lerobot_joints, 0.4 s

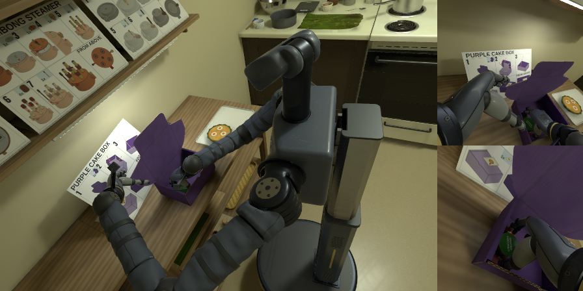R joints 42 4 -61 93 3 -97 69, 536 34 38, 2 0 -100, 98 -18 2, 72, tips 15 3 124, 24 90 125, 7 90 126, -10 40 66, -21 38 59. L joints 72 57 -63 95 104 -48 35, 595 166 281, -13 -73 -67, -98 17 0, 96, tips 15 12 123, 21 -106 124, 4 -106 125, -13 -107 122, -28 -104 102. Torso joints 737. Base. Camera -16 562 950, 36 -62 -70, -93 -31 -20
{"right_j1.pos": 42.1, "right_j2.pos": 4.3, "right_j3.pos": -60.9, "right_j4.pos": 93.0, "right_j5.pos": 3.0, "right_j6.pos": -96.9, "right_j7.pos": 68.8, "right_grip.pos": 75, "right_thumb_x.pos": 15.1, "right_thumb_y.pos": 3.2, "right_thumb_z.pos": 124.3, "right_index_x.pos": 23.9, "right_index_y.pos": 90.0, "right_index_z.pos": 125.3, "right_middle_x.pos": 6.8, "right_middle_y.pos": 90.1, "right_middle_z.pos": 125.6, "right_ring_x.pos": -9.8, "right_ring_y.pos": 40.3, "right_ring_z.pos": 65.7, "right_little_x.pos": -21.2, "right_little_y.pos": 38.5, "right_little_z.pos": 59.0, "left_j1.pos": 72.4, "left_j2.pos": 57.2, "left_j3.pos": -63.5, "left_j4.pos": 95.1, "left_j5.pos": 104.0, "left_j6.pos": -48.3, "left_j7.pos": 35.0, "left_grip.pos": 100, "left_thumb_x.pos": 15.1, "left_thumb_y.pos": 12.0, "left_thumb_z.pos": 123.1, "left_index_x.pos": 21.1, "left_index_y.pos": -105.7, "left_index_z.pos": 124.2, "left_middle_x.pos": 4.0, "left_middle_y.pos": -106.2, "left_middle_z.pos": 125.3, "left_ring_x.pos": -12.5, "left_ring_y.pos": -106.9, "left_ring_z.pos": 121.5, "left_little_x.pos": -28.1, "left_little_y.pos": -104.4, "left_little_z.pos": 102.2, "t1.pos": 736.5, "forward.pos": 0.0, "left.pos": 0.0, "turn_left.pos": 0.0}

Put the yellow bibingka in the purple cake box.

{"right_j1.pos": 46.3, "right_j2.pos": 3.9, "right_j3.pos": -58.3, "right_j4.pos": 97.7, "right_j5.pos": 6.5, "right_j6.pos": -103.9, "right_j7.pos": 66.5, "right_grip.pos": 75, "right_thumb_x.pos": 15.2, "right_thumb_y.pos": 3.3, "right_thumb_z.pos": 124.3, "right_index_x.pos": 23.8, "right_index_y.pos": 90.3, "right_index_z.pos": 125.3, "right_middle_x.pos": 6.8, "right_middle_y.pos": 91.2, "right_middle_z.pos": 125.5, "right_ring_x.pos": -9.8, "right_ring_y.pos": 40.4, "right_ring_z.pos": 66.2, "right_little_x.pos": -20.5, "right_little_y.pos": 38.6, "right_little_z.pos": 58.7, "left_j1.pos": 72.3, "left_j2.pos": 57.2, "left_j3.pos": -63.5, "left_j4.pos": 95.1, "left_j5.pos": 104.0, "left_j6.pos": -48.2, "left_j7.pos": 34.9, "left_grip.pos": 100, "left_thumb_x.pos": 15.1, "left_thumb_y.pos": 12.0, "left_thumb_z.pos": 123.1, "left_index_x.pos": 21.1, "left_index_y.pos": -105.7, "left_index_z.pos": 124.2, "left_middle_x.pos": 4.0, "left_middle_y.pos": -106.2, "left_middle_z.pos": 125.3, "left_ring_x.pos": -12.5, "left_ring_y.pos": -106.9, "left_ring_z.pos": 121.5, "left_little_x.pos": -28.1, "left_little_y.pos": -104.4, "left_little_z.pos": 102.2, "t1.pos": 737.7, "forward.pos": 0.0, "left.pos": 0.0, "turn_left.pos": 0.0}
